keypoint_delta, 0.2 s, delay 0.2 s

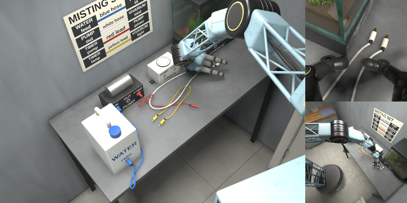R 155 1073 1104, 37 75 55, 88 -9 -48, 26, tips 0 -26 158, 30 124 158, 0 24 160, -30 125 157. Camera 1106, -6 78 63, 100 8 0

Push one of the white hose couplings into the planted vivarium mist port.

R491509508503500498495501502t500500500i500502499m500500500r500500500
